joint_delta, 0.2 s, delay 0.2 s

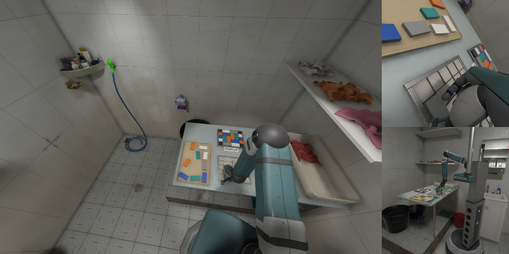R joints -22 59 124 -34 -17, 439 160 885, -2 -20 -98, 80 58 -14, 25, tips 15 19 125, 15 74 125, 6 44 72. Torso joints 840. Base. Camera 8 213 1790, 58 34 -74, 50 -86 0

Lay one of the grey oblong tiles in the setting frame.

R500493504503500503t500499499i500505500m500500503 B500500500
